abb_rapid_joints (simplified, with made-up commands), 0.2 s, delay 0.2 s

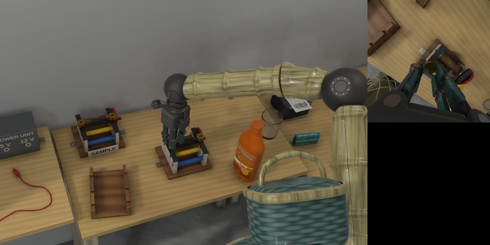R joints 126 0 58 91 -50 -63 24, 675 219 139, 0 0 -100, 73 -68 0, 26. Torso joints 548. Camera -385 256 1356, 68 -4 -73, 3 -100 8
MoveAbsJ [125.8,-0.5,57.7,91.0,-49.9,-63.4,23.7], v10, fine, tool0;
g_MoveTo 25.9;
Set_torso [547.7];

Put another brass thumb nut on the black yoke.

MoveAbsJ [125.0,-0.1,57.7,91.5,-50.8,-62.6,24.1], v30, fine, tool0;
g_MoveTo 20.6;
